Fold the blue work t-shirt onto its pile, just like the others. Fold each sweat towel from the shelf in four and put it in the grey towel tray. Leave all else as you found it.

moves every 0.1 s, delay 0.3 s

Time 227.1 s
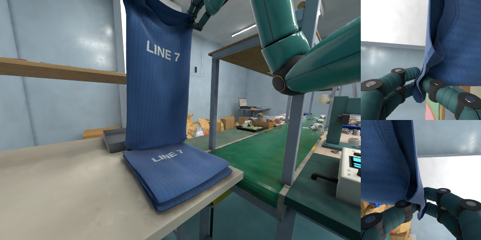C509 R508425375446517583490401514000t500493643i512509645m488510645e567484325 L465425344470516594510599487000t500506643i512491645m488491645e419444262 E472509

Re477506500
hold
hold
hold
hold
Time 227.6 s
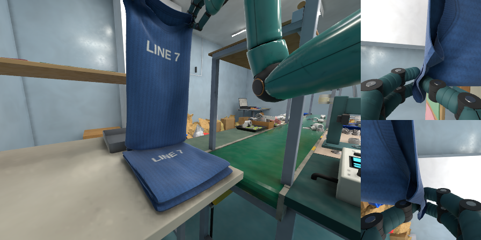C509 R507425375446517582490401514000t500493643i512509645m488510645e555488326 L465425344470516594510599487000t500506643i512491645m488491645e419444262 E472509

hold
hold
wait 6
B493499500
B478497500
L502498497500500500500 B463495499
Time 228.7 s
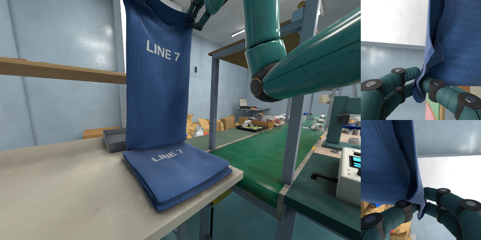C509 R508424375446517583490401514000t500493643i512509645m488510645e555487326 L465424344470516594510599487000t500506643i512491645m488491645e419443262 E472509

B455494499
B454494499
B463495499
B479497499
hold
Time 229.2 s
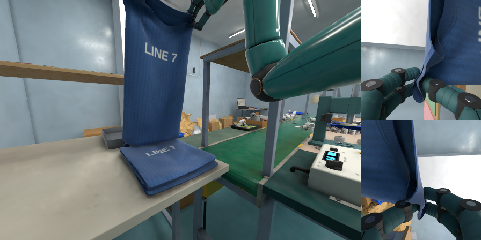C508 R515425373445517582490401513000t500493643i512509645m488510645e563489325 L473425341469516594510599487000t500506643i512491645m488491645e427444259 E471509

hold
hold
hold
hold
R501500499
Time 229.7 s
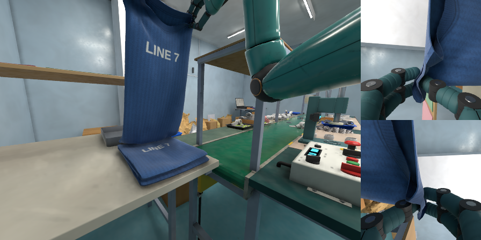C510 R506427377445517581490402514000t500493643i512509645m488510645e556489328 L464427345468517593511598486000t500506643i512491645m488491645e421445260 E472509

hold
hold
hold
hold
hold
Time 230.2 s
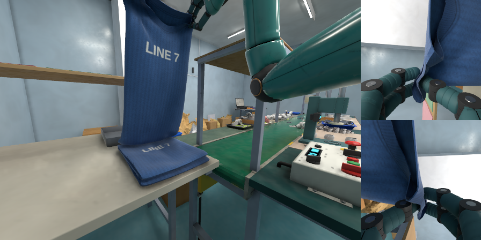C510 R507426376445517581490401514000t500493643i512509645m488510645e556489328 L465426344468516593511598487000t500506643i512491645m488491645e421445260 E472509

hold
hold
hold
hold
hold
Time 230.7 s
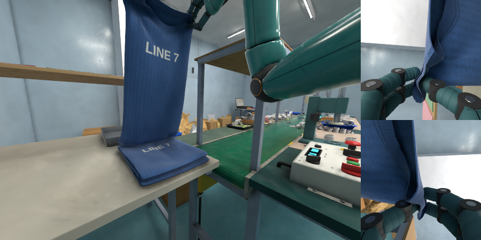C510 R507426376445517581490401514000t500493643i512509645m488510645e556489328 L465426344468516593511599487000t500506643i512491645m488491645e421445260 E472509

hold
hold
hold
hold
hold
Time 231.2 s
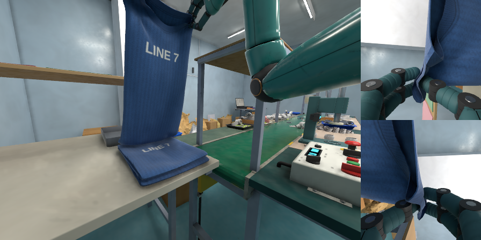C510 R507426376445517581490401514000t500493643i512509645m488510645e556489328 L465426344468516593511599487000t500506643i512491645m488491645e421445260 E472509

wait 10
R500501500 L500501500
R500503500 L500503500
R500506500 L500506500
R500509500 L500509500
R499511501 L499512500
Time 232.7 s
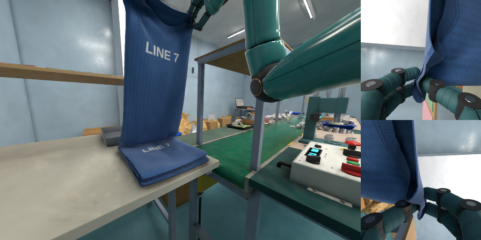C510 R507427376445517581490401514000t500493643i512509645m488510645e556490327 L465426344468516593511599487000t500506643i512491645m488491645e421445260 E471509

R499513501 L499514501
R499515501 L499515501
R500516500 L499515501
R500515500 L499515500
R499515501 L499515500
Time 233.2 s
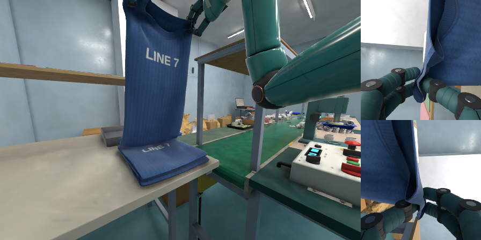C510 R507433376445517581490401514000t500493643i512509645m488510645e557496326 L465433344468516593511599487000t500506643i512491645m488491645e419450261 E472509

R499515501 L499516500
R499515501 L499516501e497506500
R499516501 L499515501
R500516501500500499500 L499515501
R500515500 L499516500
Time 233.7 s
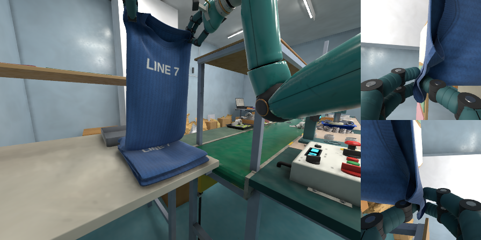C510 R506441377444517581490401514000t500493643i512509645m488510645e559504323 L464441344468516593511599487000t500506643i512491645m488491645e418454261 E472509

R499515500 L500515500
R499515501 L499515500
R499514501 L499514501
R500513501 L499513501
R500510500 L500511500
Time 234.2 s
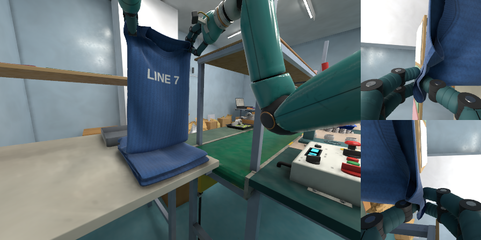C510 R506449377445517581489402514000t500493643i512509645m488510645e561511320 L464449345468516593511599487000t500506643i512491645m488491645e416459262 E471509

R500507500 L500507500
R500503500 L500503500
hold
hold
hold
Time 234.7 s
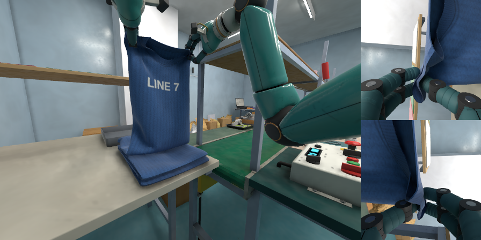C510 R506455377445517581489402514000t500493643i512509645m488510645e562515318 L464455345468516593511599487000t500506643i512491645m488491645e415463262 E471509

hold
B496499500
R500500500 B484498500
B469496500
L503497495500500501500 B459495499
Li500509497 B461495499
B474496499
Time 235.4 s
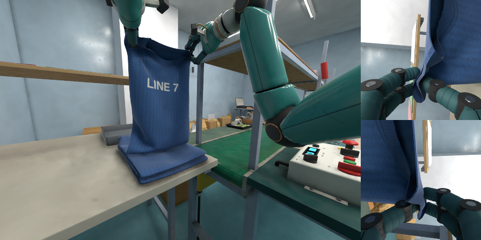C510 R508455374445518581489402514000t500493643i512509645m488510645e565515314 L466455342468517593511598486000t500506643i512491645m488491645e418462258 E472509

Lt500490496
Li500509496m500509496
hold
Lt500490495
Lm500510496
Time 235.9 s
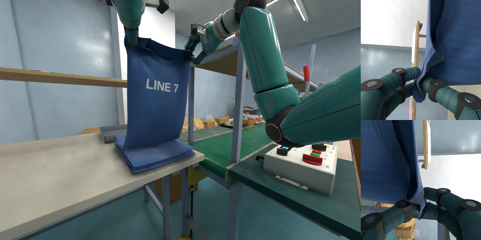C508 R505455380445518582489402514000t500493643i512509645m488510645e561515320 L463455348468517593510598486000t500506643i512491646m488491645e414462265 E471509

Li500510496
L499501501
hold
hold
hold
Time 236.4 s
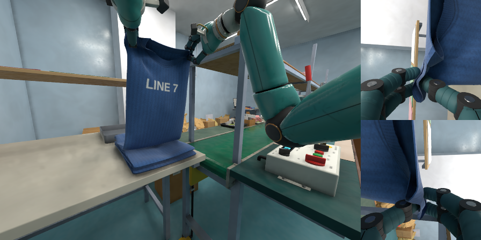C509 R505453379445517582490402514000t500493643i512509645m488510645e560513319 L463453347469517594510598486000t500506643i512491646m488491646e413460264 E471509

hold
hold
hold
R500502499 L500502499
R501505499 L501505499
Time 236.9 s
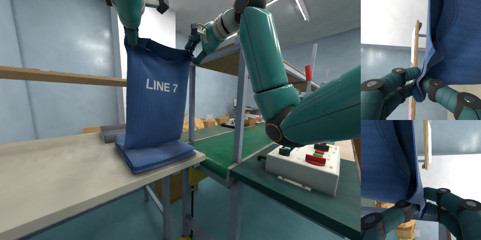C509 R505453379445517582490402514000t500493643i512509645m488510645e560513319 L463453347469516594510599486000t500506643i512491646m488491646e413460264 E472509

R501508498 L501508498
R502509498 L502510497
R502511498499500500500 L502511497499500499500
R502512497499500499500 L502511497
R501512497 L502512497
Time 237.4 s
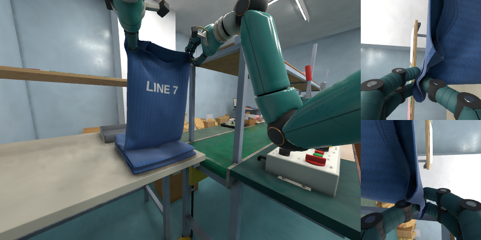C509 R506456378446517582490402514000t500493643i512509645m488510645e561515317 L463456346469516594510598486000t500506643i512491646m488491646e413462264 E471509

R501512497 L502512497
R502512498 L502512497
R502512497 L502512497499500500500
R502511497499500499500 L502512498e500503500
R502512498 L502511497
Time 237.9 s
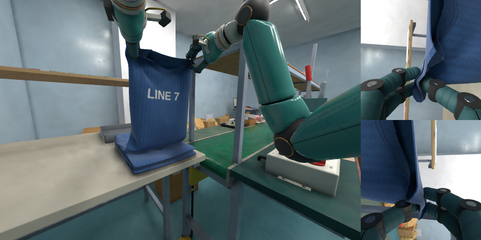C509 R507463376446519582489402515000t500493643i512509645m488510645e564520313 L464463344469518593511598485000t500506643i512491646m488491646e413466264 E472509

R502512498 L501511497500500499500
R502512497 L501513497499500499500
R502511497 L502511497
R501510498499499500500 L502510498
R501508499 L501508498
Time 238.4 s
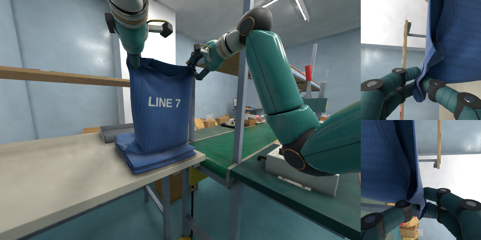C509 R508469375446520582488402516000t500493643i512509645m488510645e566525309 L465469343469519593512598484000t500506643i512491646m488491646e413470264 E471509

R501506499 L500506499
R501504499 L500504499
hold
hold
hold
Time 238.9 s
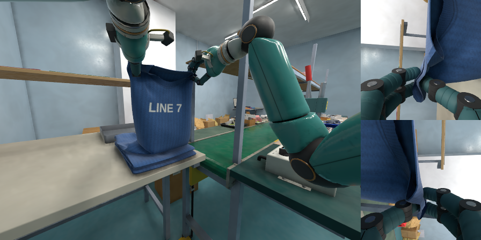C509 R508473374445521581488402517000t500493643i512509645m488510645e567528307 L466473342469519593512598484000t500506643i512491646m488491646e413472264 E472509

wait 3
L500500500500500499500
R499502501500500499500 L499502501
R498504502 L498504502499500499500
R498506504499500499500 L497506504
R497507504 L497507505499500500500
R496508505499500499500 L496508505499500499500
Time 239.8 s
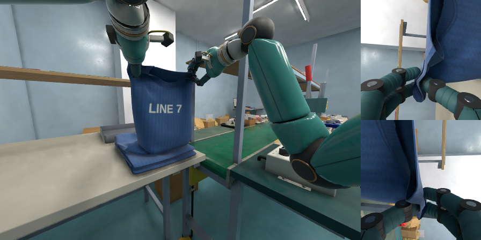C509 R508474375445521581487402517000t500493643i512509645m488510645e567528306 L465474343469520593513598483000t500506643i512491646m488491646e413473264 E471509

R495510506499501499500 L496509505498500499500e498501499
R495511507498501499500 L495510506498500499500
R495512508498500499500 L494511508498500498500
R494512508498500498500 L494513509498500498500
R494512509498500498500 L494513508498500498500
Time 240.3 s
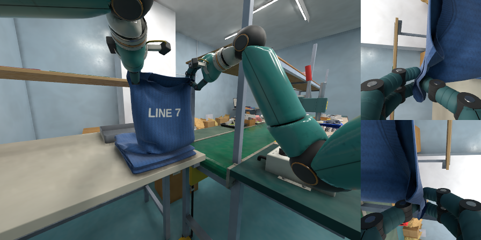C509 R506479377446524581485403519000t500493643i512508645m488509645e566529306 L463478345469523592514597480000t500506643i512492646m488491646e412474264 E472509

R494511509498500499500 L494512508498500498500
R493512509498500498500 L493511509498500498500
R493511509498500498500 L493511510497500498500
R493511510497500498500 L492511510497500498500
R493510510497500498500 L493510510497500498500e498501499
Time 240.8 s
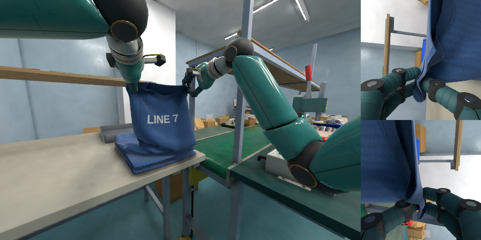C509 R502485382447529580482404523000t500493643i512508645m488509645e565529306 L460485350470528591518596477000t500506643i512492646m488491646e411478263 E472509

R493510510497500498500 L492511510497500498500e498500499
R493511510497500498500 L492510510497500498500
R493510511497500498500 L492510510498500498500
R492510511497501498500m500491497 L492510510497500498500
R492510511497501498500 L492510510497500498500
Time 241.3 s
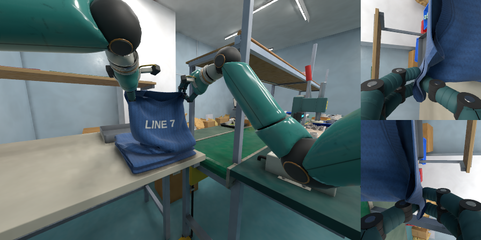C509 R498492388448536578478407528000t500493643i512508645m488509645e562528307 L455492356471535589522593471000t500506643i512492646m488491646e410479262 E472509

R492510511497500498500 L492510510497500498500
R493510510497500498500m500491496 L492511510497500498500
R493510510497500498500 L492510511497501497500
R492510511497500497500 L492509511497501497500
R492510511496500497500 L492509510496500497500
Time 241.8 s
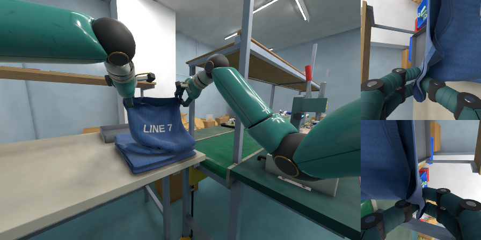C509 R494497393450542576475409533000t500493643i512508645m488509646e559526310 L451497361472540587526591466000t500506643i512492646m488491646e410482262 E472509

R493509511495500497500 L492510510496500497500
R493509511495500497500 L492510511496500497500
R492509511496500497500 L492510511495500497500e503497502
R492510511496500497500 L492509511495500497500e503496502
R492509510496500497500 L492509510496500496500e503498502
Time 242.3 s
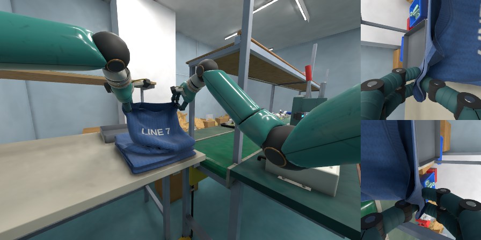C509 R490502399453550572470414540000t500493643i512508645m488509645e554521313 L447503367475548584531586460000t500506644i512492646m488491646e411483262 E471509

R493509510496500497500 L492509510496500496500
R493508511496500497500 L492508510496500497500
R493508510496500497500 L493507509496500498500
R494507508496500497500 L493506508497500498500
R495506507497500498500 L494506507498500498500
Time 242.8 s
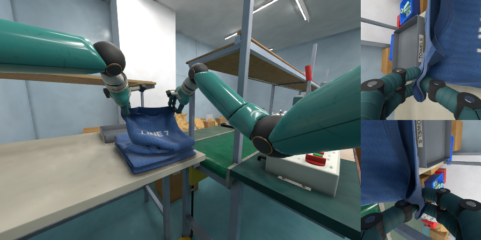C509 R485507405456558568465419547000t500493643i512508645m488509645e549516317 L443508373479556580536581453000t500506644i512492646m488491646e414482264 E472509

R495505506498500498500 L495506506498500498500
R496504505498500498500 L496504505498500498500
R497503504 L497502504498500499500
L498502502
R500501501
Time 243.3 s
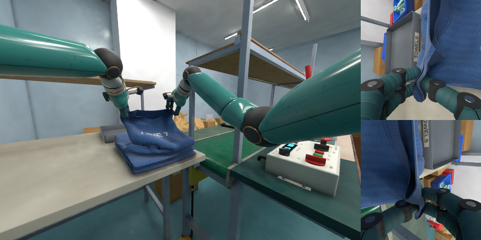C509 R482511409458564565461423551000t500493643i512508645m488509645e545512319 L440511376481561577539577449000t500506644i512492646m488491646e416482265 E471509

L500500500
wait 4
R501500499 L500500499 B501500500
R502500498 L501500498 B503500500
R502500497 L502501497 B504500500
R502500497 L502501496 B504500500
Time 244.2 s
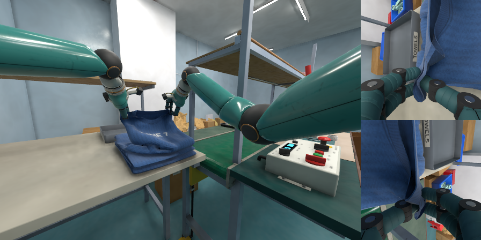C509 R482511409458564565461423551000t500493643i512508645m488509645e545511319 L440511377481561577539576449000t500506644i512492646m488491646e417481266 E471509

R503500496 L502500495 B505500500
R504499494 L503499494 B507501500
R504500494 L504500494 B508501500
R503501493 L504501493 B508500500
R504500492 L505500492 B509500500
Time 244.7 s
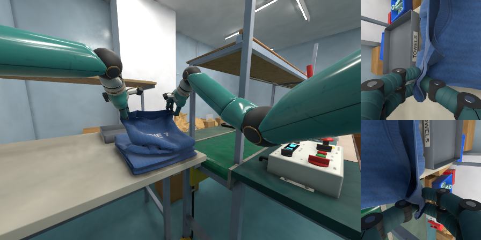C509 R487512409459564565461423551000t500493643i512508645m488509645e549514320 L444513376481561577539576448000t500506644i512492646m488491646e418483267 E471509

R506500491 L506499491 B510501500
R506501490 L506500490 B512501500
R505500490 L505501490 B513500500
R507500490 L506501490e494499497 B513500500
R508501489 L508500489 B513501500
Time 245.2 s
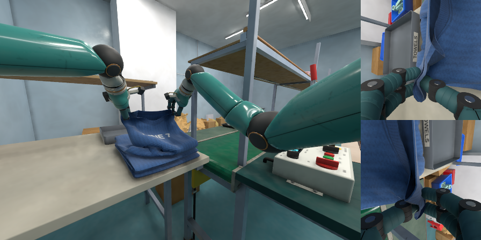C509 R488513405459564565461423551000t500493643i512508645m488509645e551518319 L446513373481561577539576448000t500506644i512492646m488491646e415485267 E471509

R508499487 L508499487 B514501500
R507499487 L507500487 B515501500
R507501488 L508501487 B515501500
R508501487e504508494 L509500487 B516501500
R509499486 L508500486 B516500500
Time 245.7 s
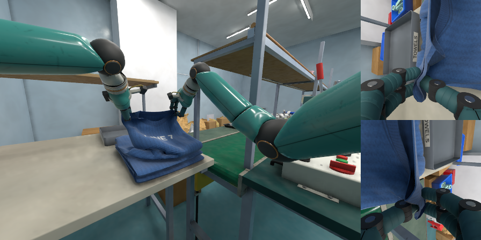C509 R493509401458564564461423551000t500493643i512508645m488509645e557519320 L451510368480561577539576449000t500506644i512492646m488491646e415482266 E471509

R509500486 L508500486 B517500500
R509501486 L509501486 B517501500
R508501486 L509500486 B517501500
R508500485 L508500485 B517501500
R509499485 L509500485e497499498 B517501500
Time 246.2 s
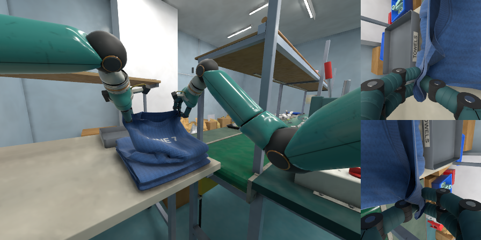C509 R496513390459564565462423551000t500493643i512508645m488509645e558526312 L453513359481561577539576448000t500506644i512492646m488491646e409487263 E471509

R509500486 L509500485 B517501500
R509500486 L509500486 B517501500
R509501485 L509501485 B517501500
R508500486 L509501486 B517500500
R508500486 L509500486 B516500500
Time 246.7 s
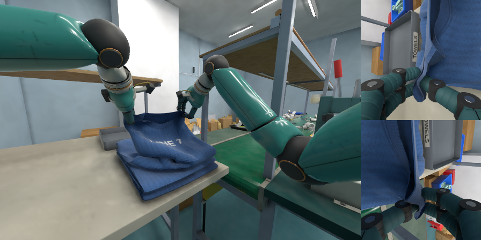C509 R503518382459564565462423551000t500493643i512508645m488509645e565535308 L460518350481561577539576448000t500506644i512492646m488491646e410493262 E471509

R509500487 L509500487 B516501500
R508500486 L508500486 B516501500
R507500487 L507500487 B515501500
R507500488 L508500488e500499500 B514501500
R508500488 L508500488e500498501 B514501500
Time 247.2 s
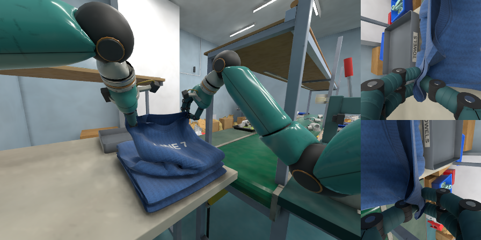C509 R506515373459564565462423552000t500493643i512508645m488509645e567535304 L464515342482561577538576448000t500506644i512492646m488491646e409491262 E471509

R507499489 L507499488 B513500500
R506501490 L506501490 B512500500
R506500490 L506499491 B512501500
R506500490 L506500490 B511501500
R504499492 L504500491 B510500500
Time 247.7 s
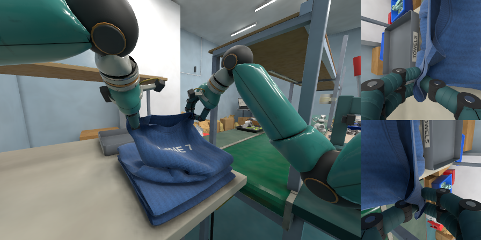C510 R514513366459564565462423551000t500493643i512508645m488509645e574535300 L471513334481561577539576448000t500506644i512492646m488491646e414490260 E472509

R505500493 L505500493 B509500500
R505500493 L505500494 B508500500
R503500494 L504500494 B507501500
R502500495500500499500 L503500494 B506501501
R502500496 L502500495 B505500500
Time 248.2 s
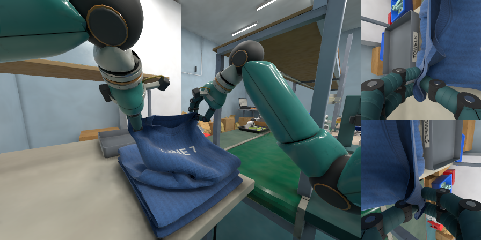C508 R516509365459564565462423552000t500493643i512508645m488509645e576532302 L473509333481561577539576448000t500506644i512492646m488491646e414486264 E472509

R503500497 L502500497 B503500500
R503500498 L502500498 B502500500
hold
L500500499
R500500500
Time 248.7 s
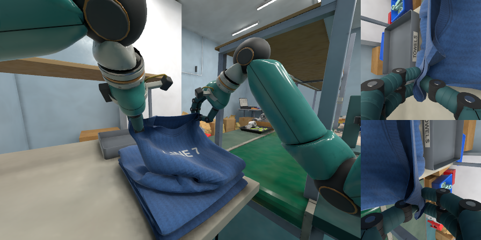C508 R514512360461564566463424553000t500493643i512508645m488509645e572535296 L470512329483562577537576447000t500506644i512492646m488491646e409490264 E472509

hold
hold
R499501501499500499500 L499501501499500499500
R499502502498500498500 L498501502498500498500
R498502503496500498500 L497502503497500497500
R497503504495500497500 L497503504496500497500
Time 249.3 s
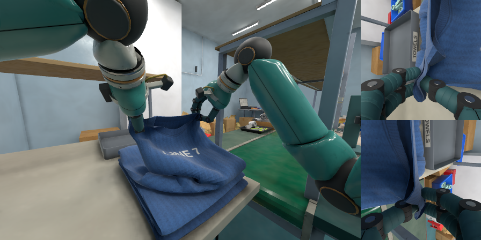C508 R514512359461565566462424553000t500493643i512508645m488509645e572535296 L470512329484562577538576447000t500506644i512492646m488491646e409490264 E472509

R496503504495500496500 L497504505495500496500
R496504505495500496500e501489512 L496504505494501495500
R496505506494500496500e503486514 L495506506494501495500
R496506507493500495500e500485514 L495506507494500495500
R495506507492500495500e498485514 L494506508493500495500
